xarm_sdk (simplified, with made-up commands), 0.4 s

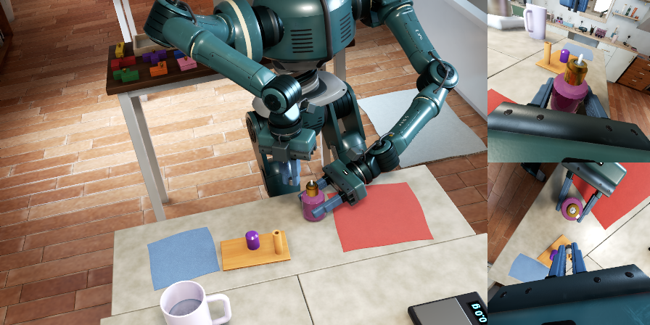R 489 -283 154, 1 0 -100, 73 68 1, 12. L 466 -232 38, 3 -97 -26, -100 -3 1, 54. Base. Camera 1345 -633 904, -77 23 -60, 37 92 -13
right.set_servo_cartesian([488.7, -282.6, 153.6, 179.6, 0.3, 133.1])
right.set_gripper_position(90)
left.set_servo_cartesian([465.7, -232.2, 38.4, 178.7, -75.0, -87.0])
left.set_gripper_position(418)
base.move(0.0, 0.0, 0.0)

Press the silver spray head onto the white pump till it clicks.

right.set_servo_cartesian([464.8, -225.5, 137.8, 179.6, 0.0, 133.2])
right.set_gripper_position(0)
left.set_servo_cartesian([465.6, -232.0, 38.3, 179.3, -74.9, -87.5])
left.set_gripper_position(341)
base.move(0.0, 0.3, 0.0)
